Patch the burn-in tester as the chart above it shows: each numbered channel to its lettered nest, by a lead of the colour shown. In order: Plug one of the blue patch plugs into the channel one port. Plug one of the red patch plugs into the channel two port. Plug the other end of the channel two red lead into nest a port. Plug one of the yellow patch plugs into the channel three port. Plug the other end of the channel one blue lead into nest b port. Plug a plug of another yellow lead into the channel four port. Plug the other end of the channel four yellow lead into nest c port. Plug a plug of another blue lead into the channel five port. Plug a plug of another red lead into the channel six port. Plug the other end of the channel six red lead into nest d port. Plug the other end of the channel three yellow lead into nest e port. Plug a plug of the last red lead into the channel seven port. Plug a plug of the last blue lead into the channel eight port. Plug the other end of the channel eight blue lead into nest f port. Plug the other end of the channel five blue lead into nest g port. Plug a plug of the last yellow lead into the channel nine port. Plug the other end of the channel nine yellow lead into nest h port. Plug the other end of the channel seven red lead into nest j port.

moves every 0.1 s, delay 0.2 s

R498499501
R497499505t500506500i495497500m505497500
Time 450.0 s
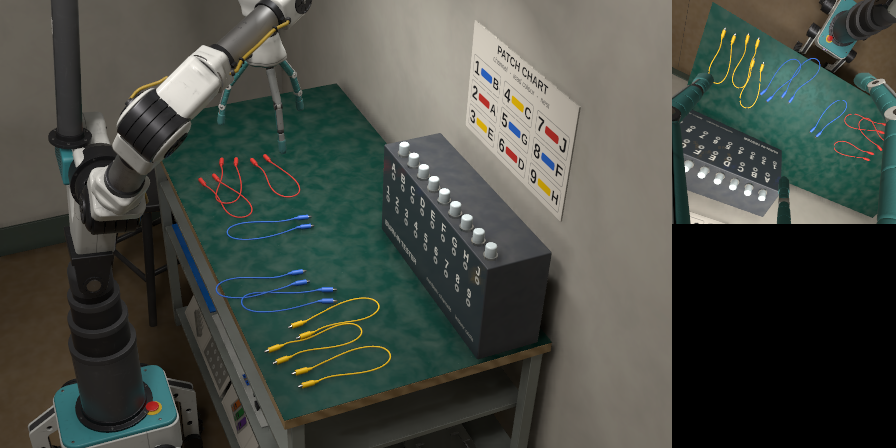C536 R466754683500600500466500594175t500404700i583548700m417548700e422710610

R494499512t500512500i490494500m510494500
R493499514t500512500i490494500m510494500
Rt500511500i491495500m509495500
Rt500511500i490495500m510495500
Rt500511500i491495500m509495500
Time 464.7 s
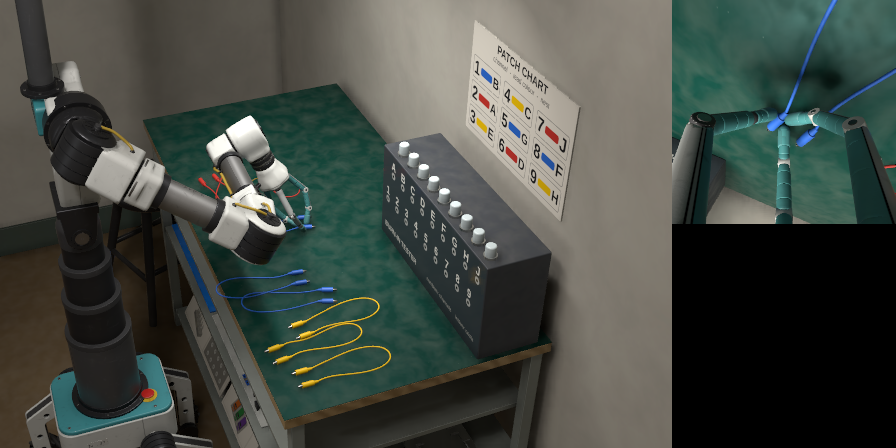C536 R478869756543590501482507598010t500484699i504505696m490506699e458809665

Rt500497501m504498500
Rm504497500
Rt500497502m504497500
R500513498t500501500i502500502m506497497
Rt500510498i493495498m515492493
Rt500517494i484490493m524486487
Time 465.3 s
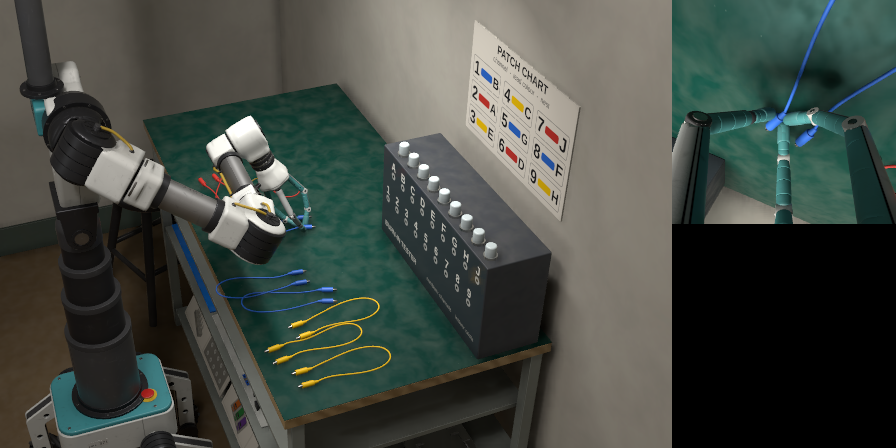C536 R478870756543590501482507598008t500482698i505503696m493504700e458810665

Rt500518495i483489493m525486488
R499511499m524487488
R499502500
R500491499
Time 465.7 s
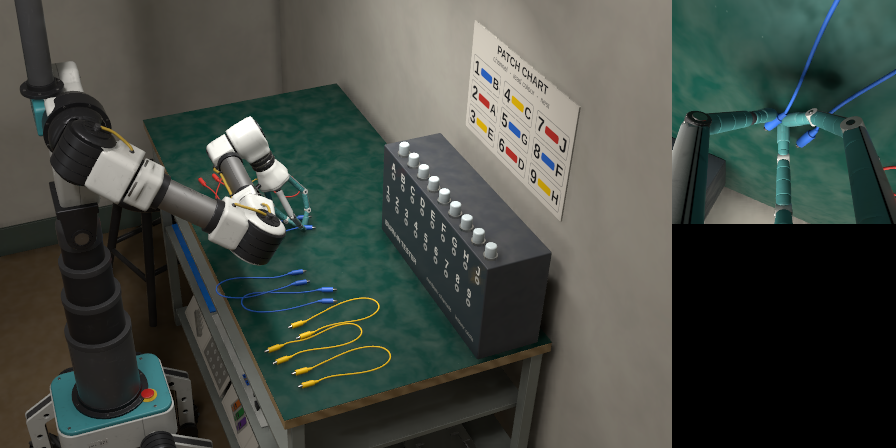C536 R478870756543590501482507598004t500484697i502502695m495503698e458810665

R502473498499497501500
R506453494498495500500e514475494
R515442484495490500500t500510497i491494496m516490493
R527443473493486500500
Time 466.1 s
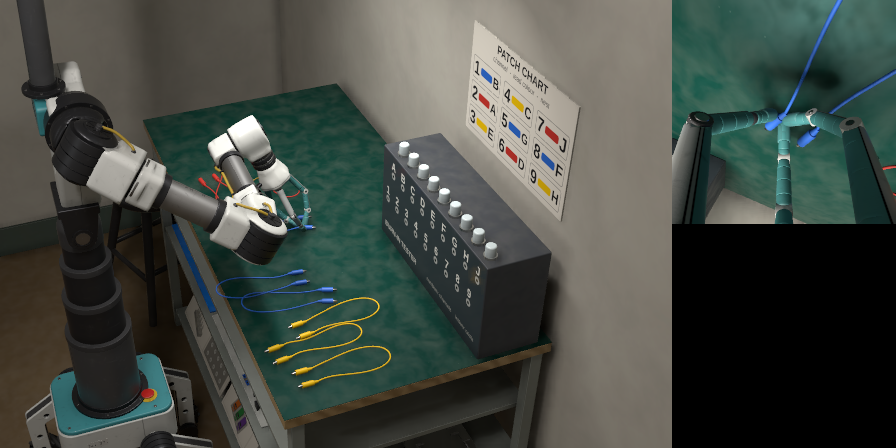C536 R479867755542591501481508598004t500485698i503503696m495503698e460807664

R537449463491483499500
R544455459491482499500
R551463463491482498500
R558472473491484498500
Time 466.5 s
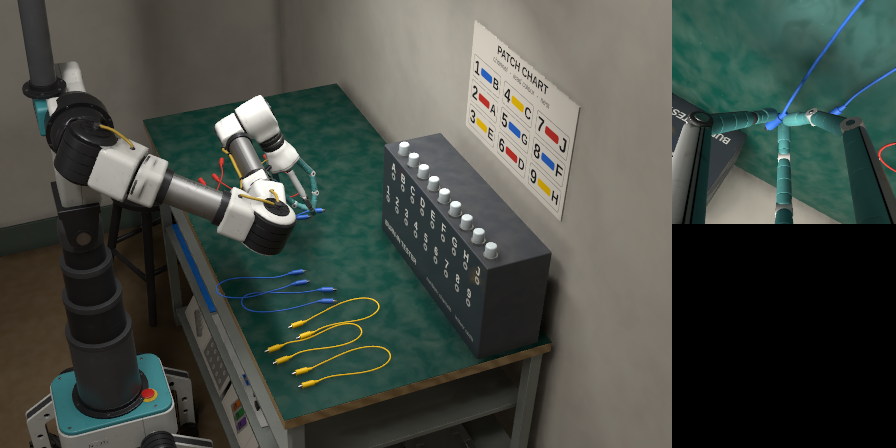C536 R488849747542591501467515593005t500484698i503503696m495503699e465794655

R562485490493488498500
R561496505495492499500
R552501513498495499500
R540502514
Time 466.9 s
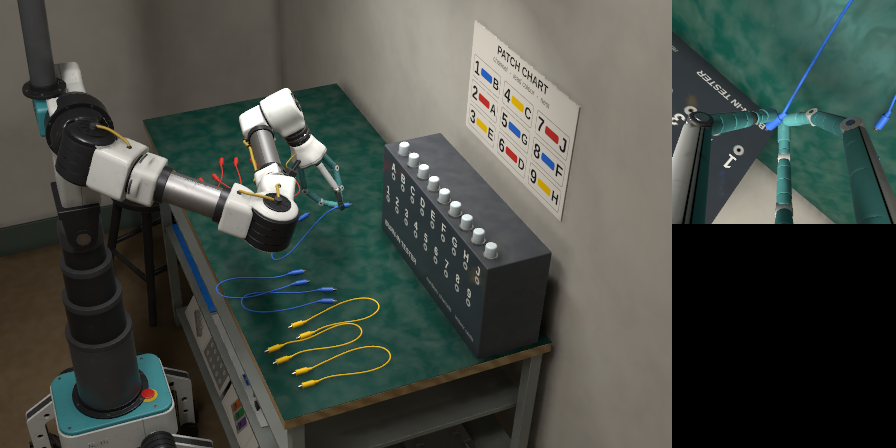C536 R506841739543590500452523585005t500484698i503503696m495503699e467786650

R525500510t500512496i488492494m518488490
Rt500510497i491493496m515489492
R504499503500500499500
R500499501
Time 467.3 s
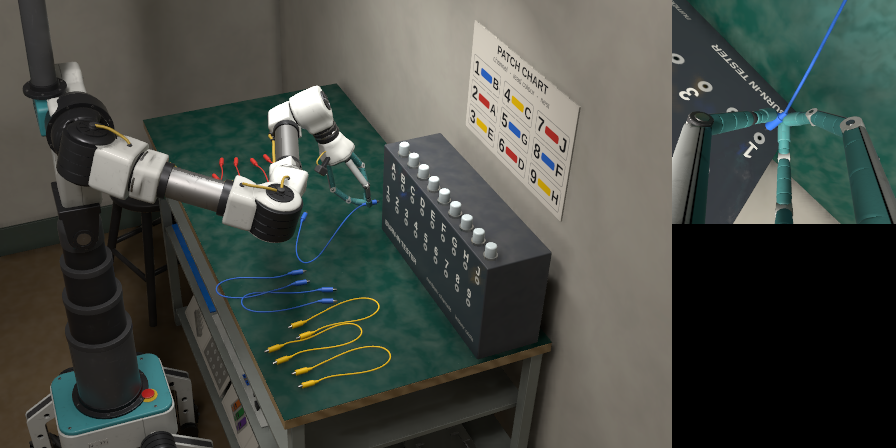C536 R519842743543590500449525583004t500484698i503503696m495503699e468785654

hold
hold
hold
R499499501t500514495i486491493m520487489
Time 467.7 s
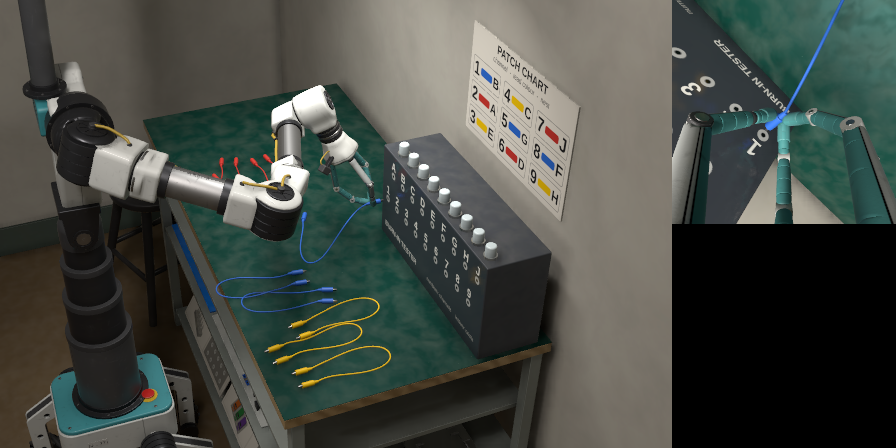C536 R520842743544590500450525583005t500484698i504503696m495503699e468785654

R501499503t500515495i485491493m521486489
R503499505t500516495i484490493m522485489
R504499506500500501500
R504500506
R504499506
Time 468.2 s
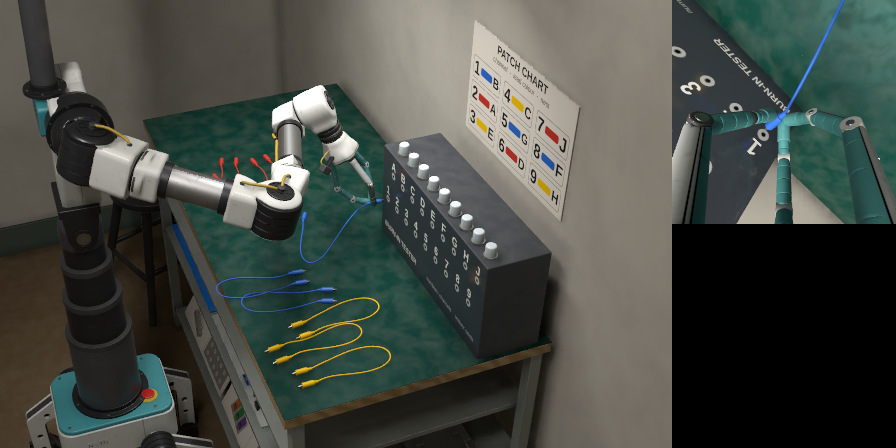C536 R520842744544590500450525583004t500484698i503503696m495503699e468785655

R505499505
R505498505501500500500
R505498503502500501500
R505498502505500502500
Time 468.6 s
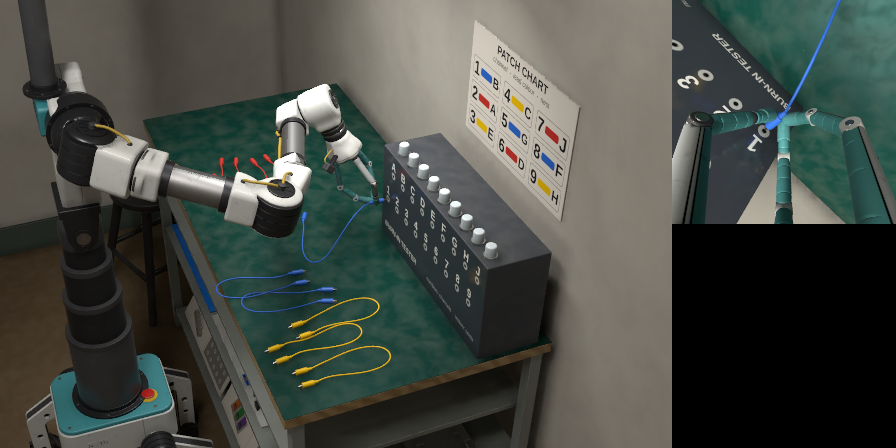C536 R522843745543590500449524583004t500484698i503503696m495502699e468785657

R505498500507500503500e499498488
R505499500509500503500t500519493i481488490m524483486
R505498500510500503500t500522492i477487488m527481484
R505498499510500503500t500524490i474485485m530480481
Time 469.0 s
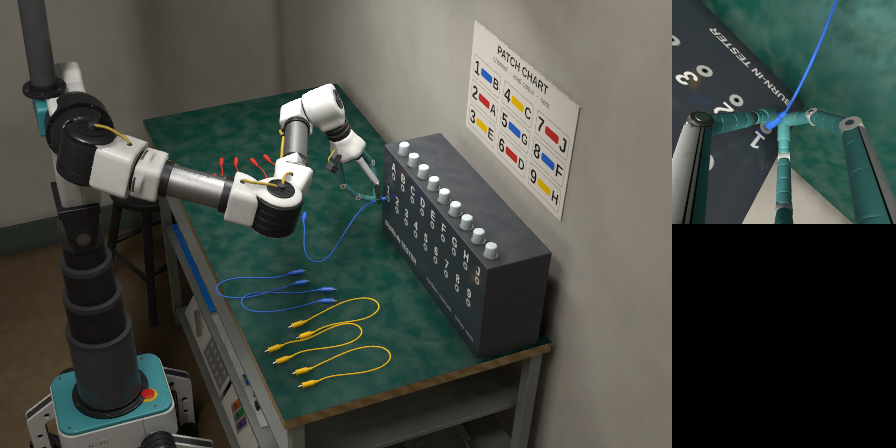C536 R523842746541591504449519584004t500484698i504502696m496502699e468785655

R505497499511500504500t500524491i474485486
R505498499511500504500m529479481
R506498499511500504500t500522492i475484486
R506498499511500504500
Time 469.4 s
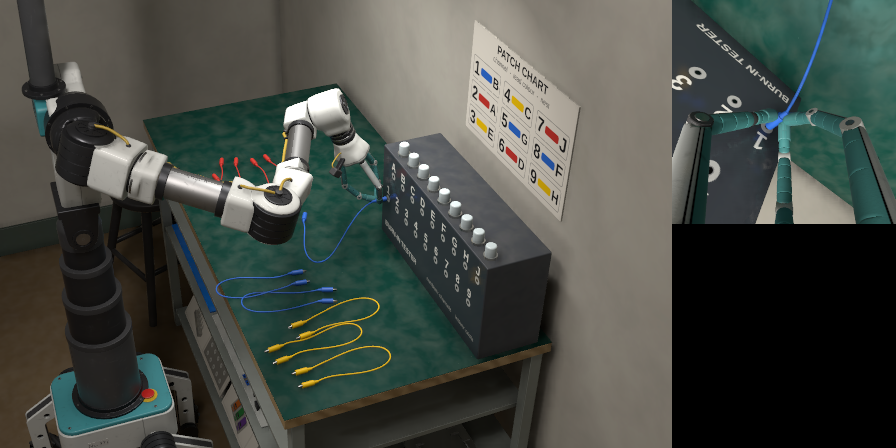C536 R524842746537592514449508585003t500486697i504503696m496503699e467786649

R506498499511500503500
R506498499511500503500
R505498499511500503500
R504498499510500504500
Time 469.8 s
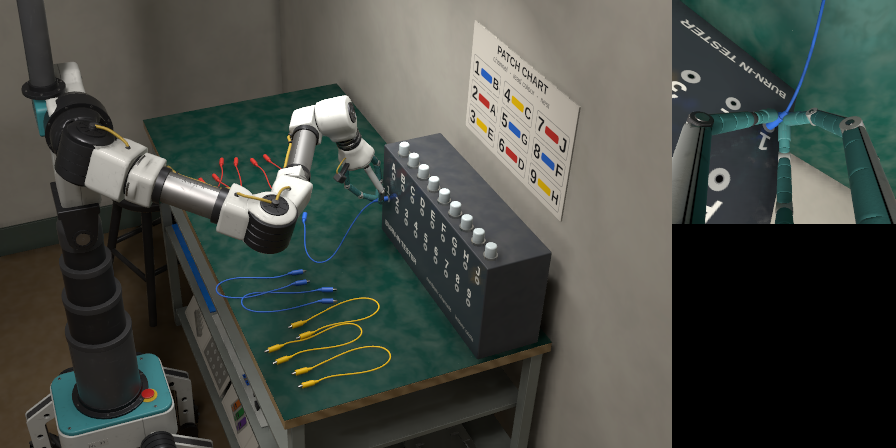C536 R525842746533591525449495586003t500485697i504503696m497503699e465787644

R505498499510500504500
R505498500510500503500
R505498500510500503500
R506499500509500502500
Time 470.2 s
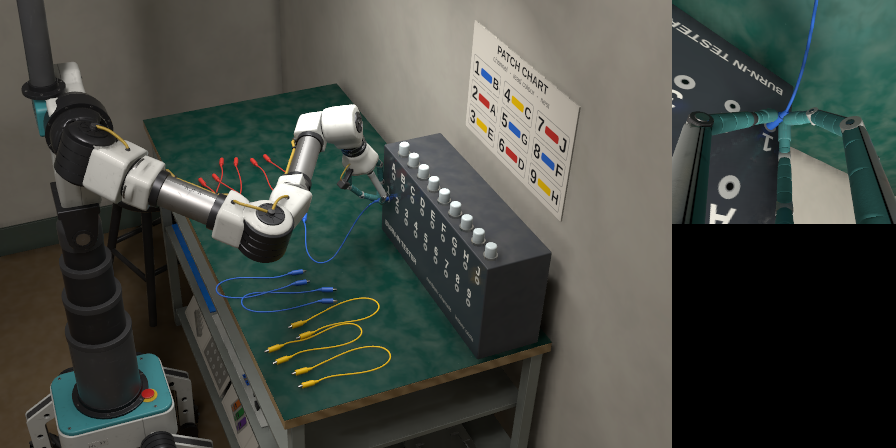C536 R525842746529589534449484585003t500485697i505503696m497503699e464788639

R506498500508500502500
R506498501507500501500i473485486m527477481
hold
R505498502503500500500
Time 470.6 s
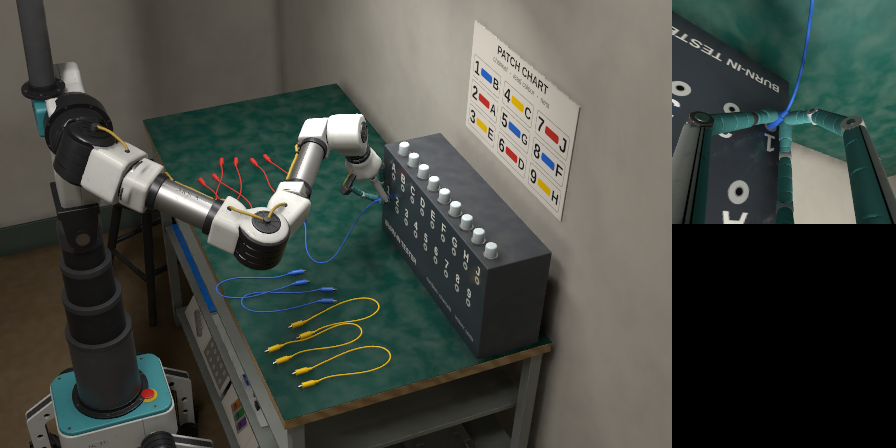C536 R526842746526587542450474583003t500486697i505503697m498503699e462790636

R505498502
hold
hold
R501498501t501519494i476487488m523481485
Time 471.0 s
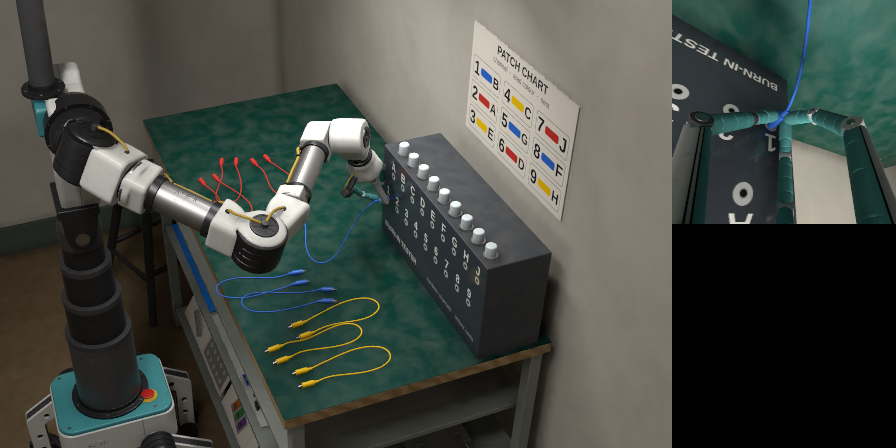C536 R526842746525586545450471582003t500486697i506503697m498503698e462790635

R498498499t500508498i490494496m510491495
R497498499t500499500i500500501m499500500
Rt500499500i501501500m499500500
Rt500499500i502501500m499500499
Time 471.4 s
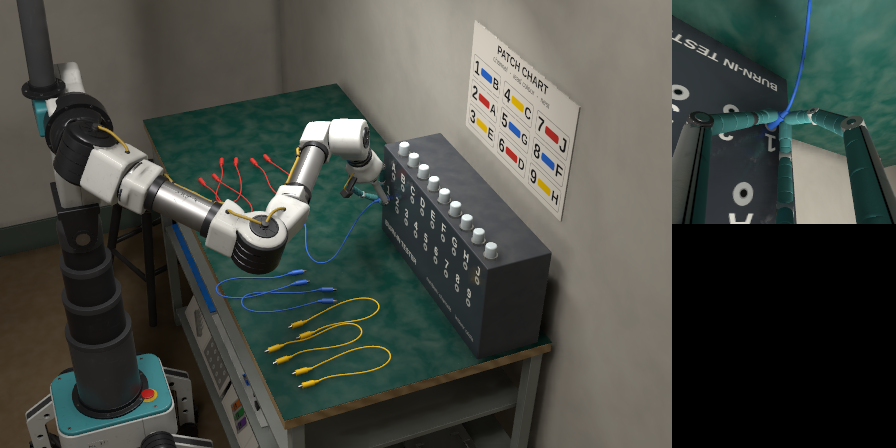C536 R525841746525586545450471582007t500484697i506504698m496504699e461790634

Rt500498499i502501499m499500499
Rt500496500i504502500m496502500
Rt500493501i508504501m490505500
Rt500495502i508504502m488506501
Ri506503502
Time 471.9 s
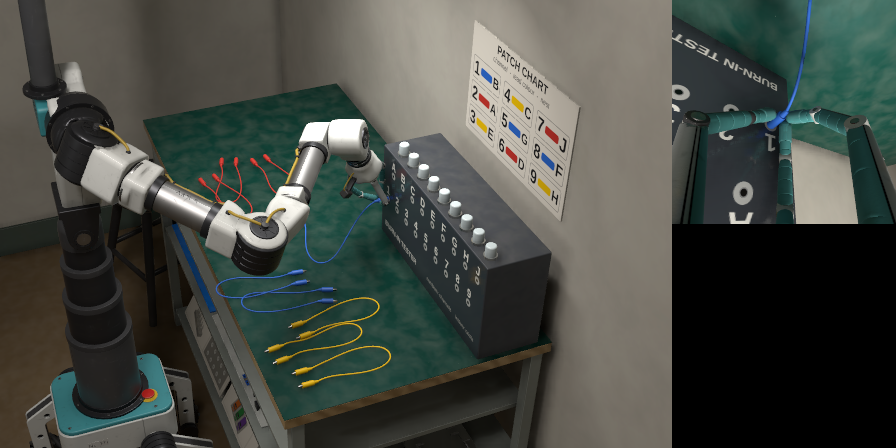C536 R525841746525585545450471582014t500481697i510506697m493506699e461790634

Rt500501501i503502501m492502501
Rt500502501m492502501
R499498502t500502501i501501500m491502501
Ri501500500m491502501
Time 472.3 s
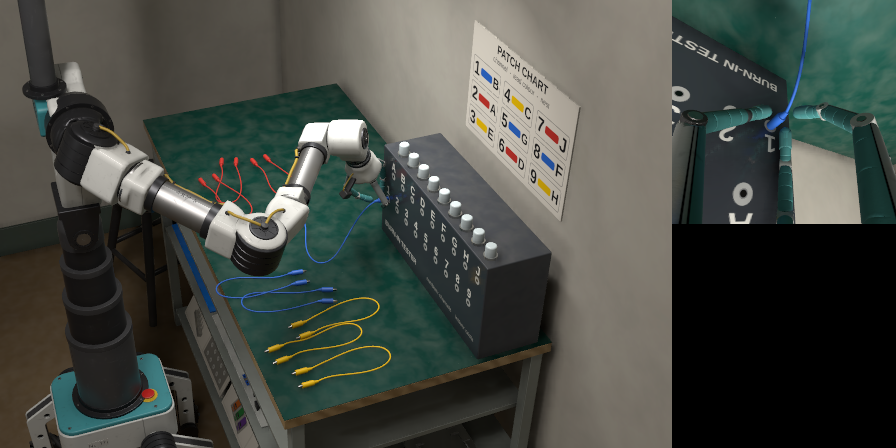C536 R525841745525585545450471582026t500477699i517510699m487510699e461790633

Rm490502501
Rm490502502
Rm489502502
hold
R498493501t500501500m489501502
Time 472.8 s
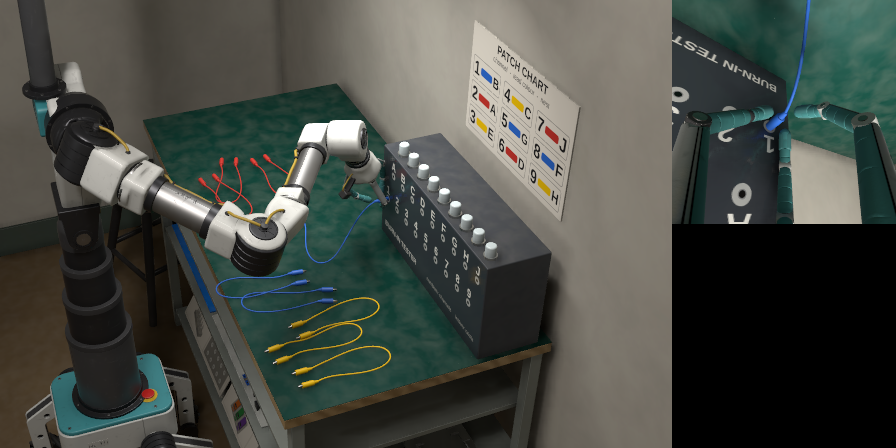C536 R525842745525585546450471582027t500479700i518510699m485510699e461790633

R494485499
R482476495499498500500
R466471489498495500500
R451475495497489499500m499500500
R443484511496482498500m506499499
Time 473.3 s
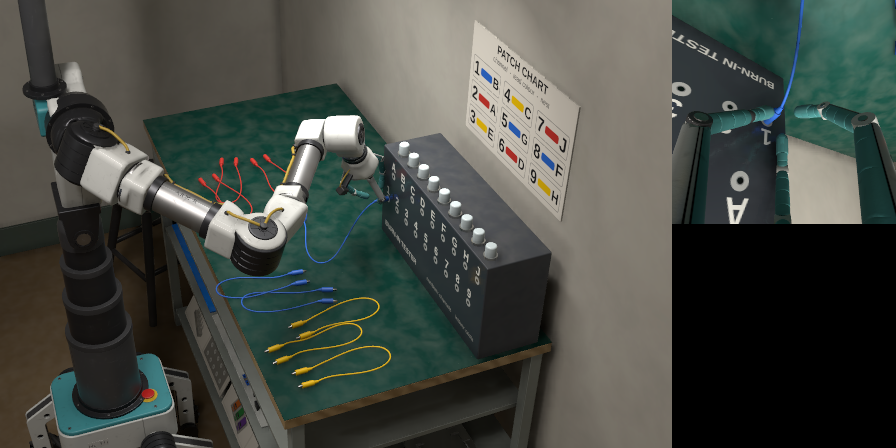C536 R521836744525586545448472581033t500480700i518510699m475511701e460788631

R444495532495475497500m507499499e507496513
R450506550494471497500m506499499e513500533
R455511562494468496500e516502546
R459515567494468495500e516504554
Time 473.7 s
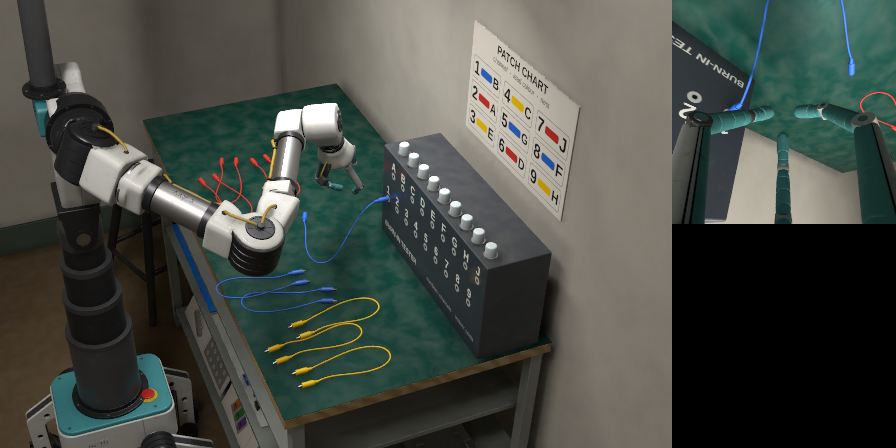C536 R502834753515587546428478566029t500480700i518510699m481510700e462787632

R460516568495468494500
R461516568496468494500
R461516568497468493500
R460516569497468493500
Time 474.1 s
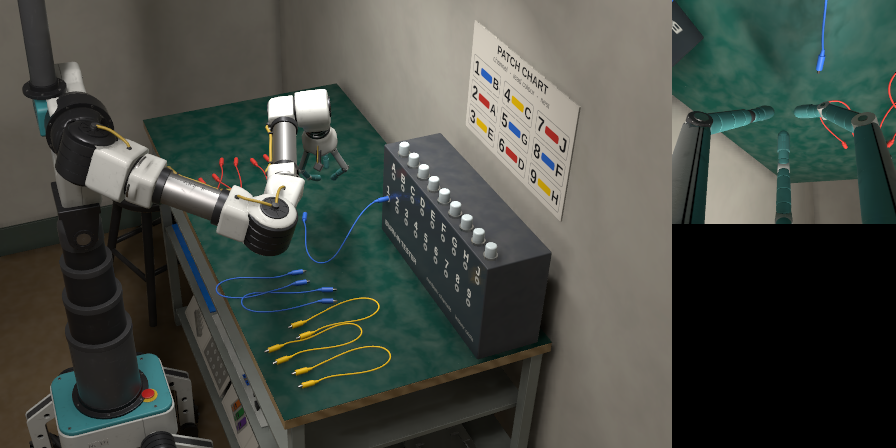C536 R490839771506589545410485541028t500480700i518510699m482510700e466788651

R460516569498468493500
R460516569498468493500
R460516568499468492500
R460516568500468492500
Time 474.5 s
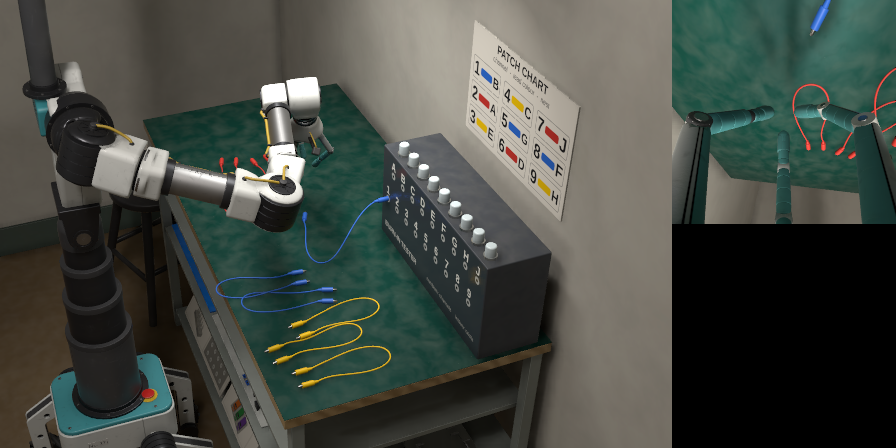C536 R478844793497591542401493508028t500480700i518510699m482510700e468789672

R460517568501468492500
R460517568502469492500
R461520565502471493500
R463526560502476494500e475501561
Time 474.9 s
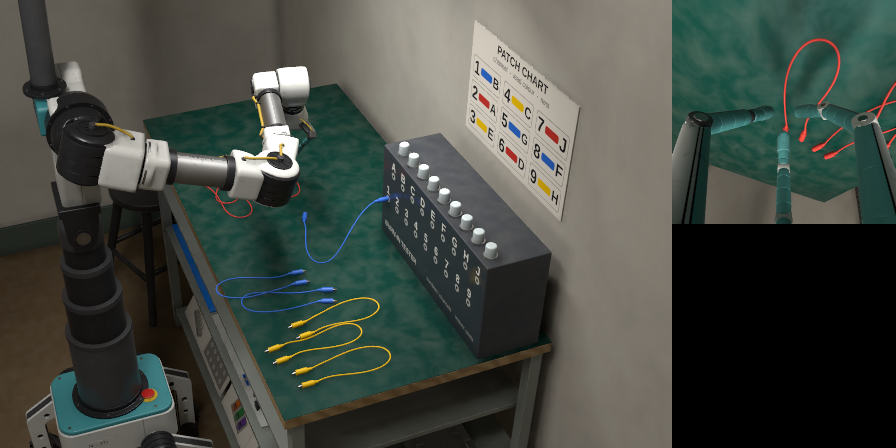C536 R465850814490591540404501473028t500480700i518510699m482510700e464789694

R468529549502482495500e475505550
R475529535
R483523521
R491514510
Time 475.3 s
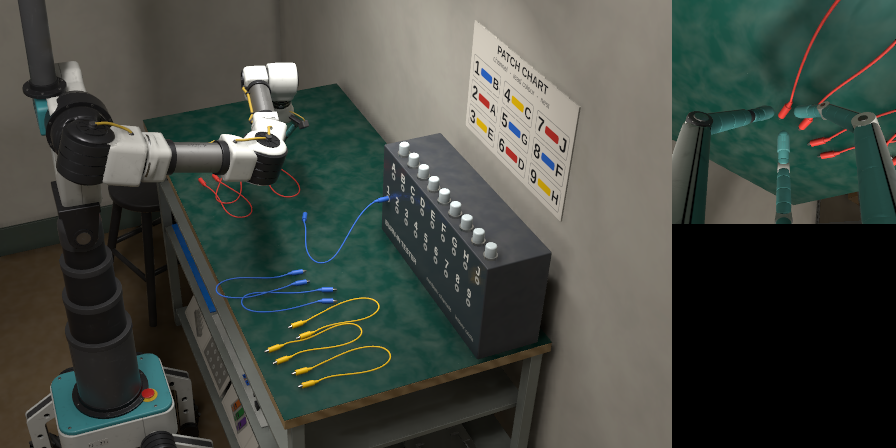C536 R454860832486591538413507451028t500480700i518510699m482510700e456790711

hold
R498502501500500500500
hold
hold
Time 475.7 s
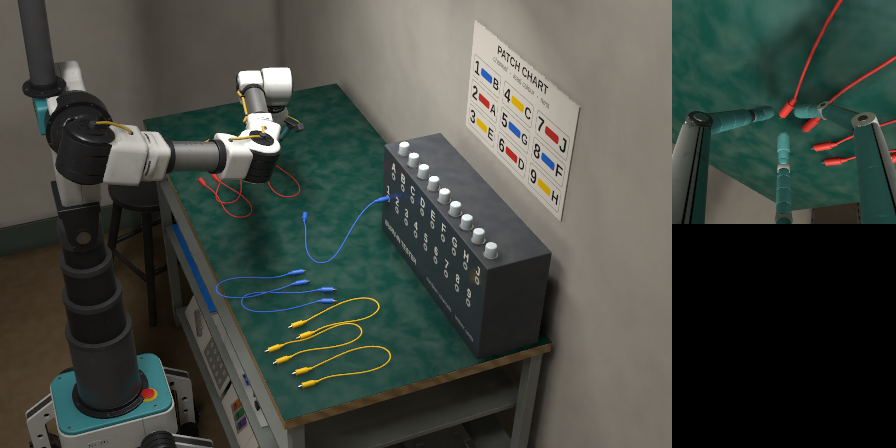C536 R453862834486591539413508451028t500480700i518510699m482510700e454792713

hold
R498507499
R496514498
R496520498
R498519499
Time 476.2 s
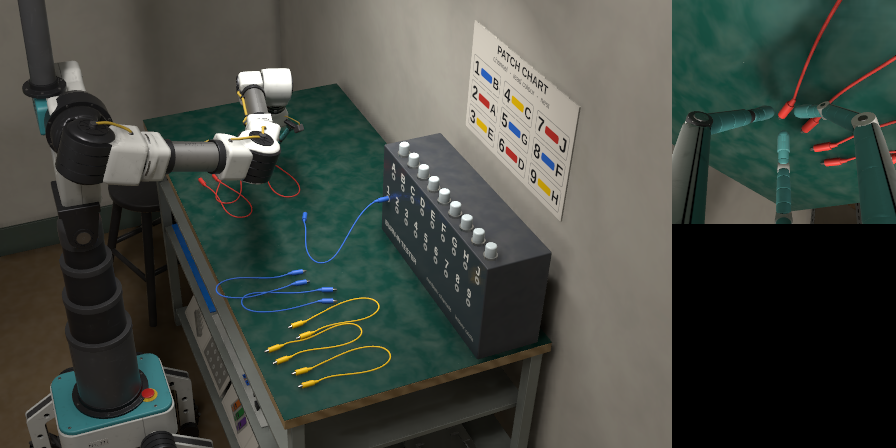C536 R452864833486591539413507451028t500480700i518510699m482510700e454793713

R499515500
R499510500
hold
Ri507503504
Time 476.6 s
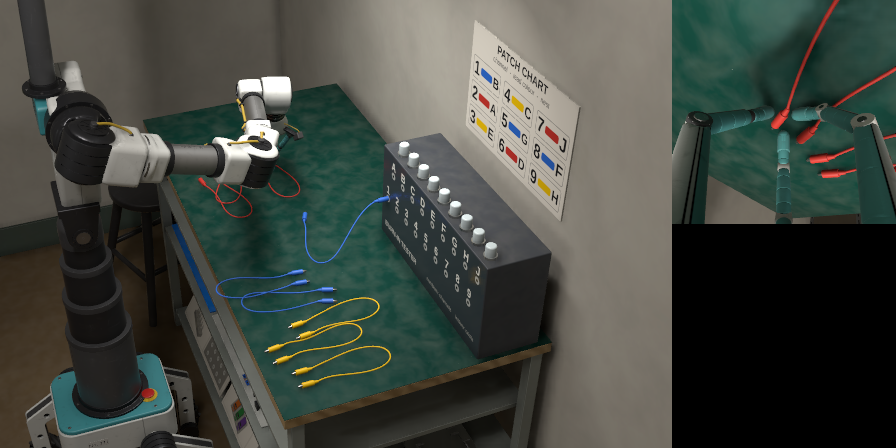C536 R452869833486591539413507451024t500480700i512508696m482510700e453795713

Ri510504505
R498504501i513505506
Ri515506506
Ri517506507
Rt500503500i509503505m503499500
R498506501t500505500i503500504m505498500
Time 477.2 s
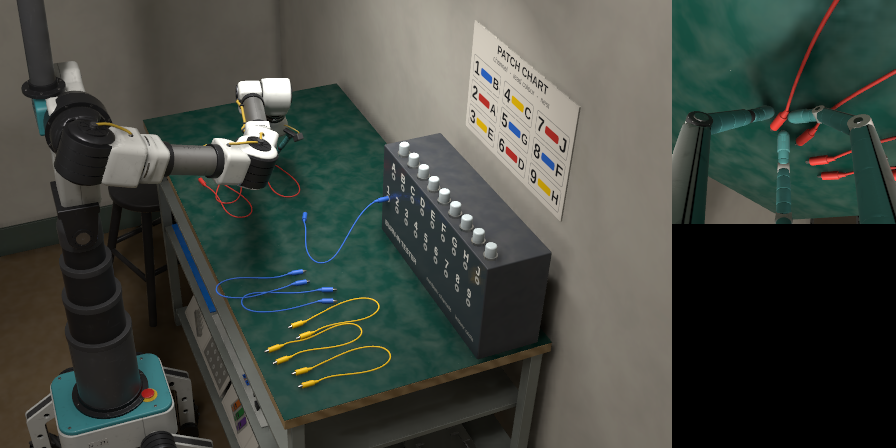C536 R452869833486591539413508451022t500480700i510507696m482510700e452795714

R498509502t500505500i502500503
R498512502t500505500i502500503m505497500
R497514502t500501500i506502503m504497500
R497515501m504497500
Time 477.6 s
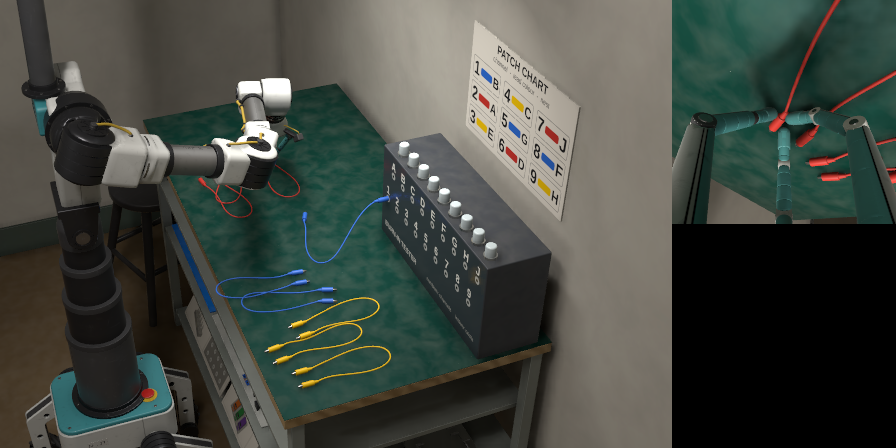C536 R452869833486591539413508451012t500485699i505505697m487508700e452795714

Rt500499500m505497500
Rt500504499i501498501m506497497
Rt500512497i492493498m515491493
Rt500519494i483488493m523486488
